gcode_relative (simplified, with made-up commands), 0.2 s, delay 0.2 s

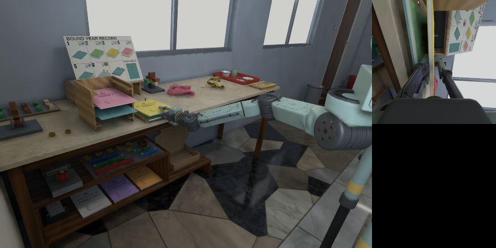R 1013 -258 46, 94 -34 -8, 7 -3 100, 17. Base. Camera 356 731 521, 41 -81 -42, -88 -48 6

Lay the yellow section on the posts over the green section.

G91 G1 X-7.3 Y2.4 Z3.7 A2.7 B7.1 C0.1 S30.0
